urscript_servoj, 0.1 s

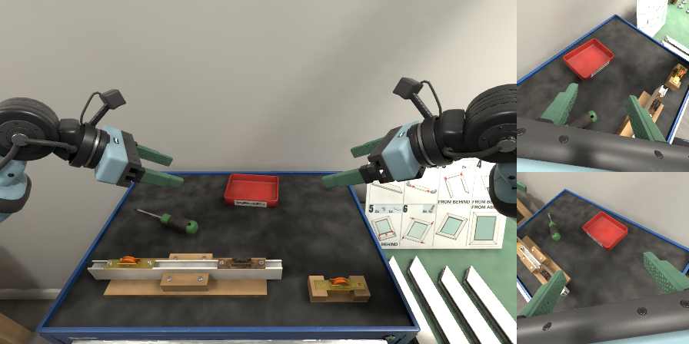R joints 69 49 -35 123 -103 76 11, 469 -162 225, 50 58 -65, 76 -65 1, 110. L joints 67 51 -35 116 -94 72 -8, 482 174 202, 39 -66 -64, -86 -50 -2, 69. Torso joints 502. Base. Head 0 38. Camera 120 0 480, 79 0 -61, 0 -100 0
servoj([1.2111, 0.8639, -0.6137, 2.1520, -1.7985, 1.3337, 0.1931]) # right
rq_move(0) # right
servoj([1.1635, 0.8925, -0.6194, 2.0269, -1.6381, 1.2592, -0.1319]) # left
rq_move(96) # left
set_torso([0.502])
set_base([0.000, 0.000, 0.0000])
set_head([0.0009, 0.6610])

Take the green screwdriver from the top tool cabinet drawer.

servoj([1.1225, 0.8870, -0.6065, 1.8943, -1.4931, 1.2808, -0.4268]) # left
rq_move(125) # left
